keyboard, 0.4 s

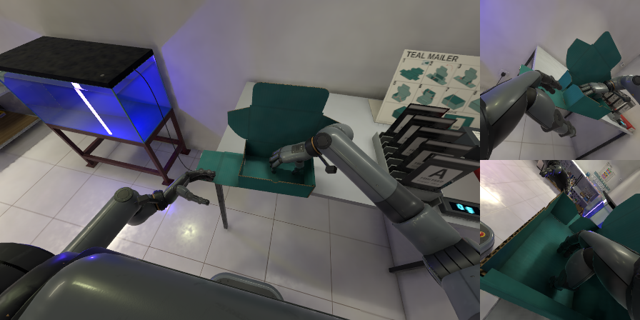R 171 569 390, 1 100 5, -98 -1 21, 55, tips 16 16 123, 27 87 125, 6 88 124, -16 88 121. L -104 536 299, 98 19 -9, -10 2 -99, 86, tips 17 3 124, 28 -98 125, 6 -101 125, -17 -99 121. Base. Camera 1368, 0 79 61, 100 0 0

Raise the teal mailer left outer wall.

R> z9 L> d17 f57 s26 k8 q5 l6 x13 thumb 0 -9 1 index -1 6 1 middle 0 4 0
